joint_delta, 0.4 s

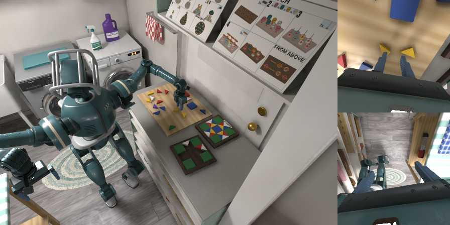R joints 10 120 16 113 -52 100 -152, 307 -370 314, 0 0 -100, 0 -100 0, 110. L joints 87 117 -92 113 -90 85 71, 223 557 65, 0 0 -100, 97 -24 0, 37. Torso joints 369. Base. Camera 912 -261 1099, -49 50 -72, 71 70 0

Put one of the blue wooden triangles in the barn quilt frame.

R500501500500500500500500 L499597494411512501331500 B500500500
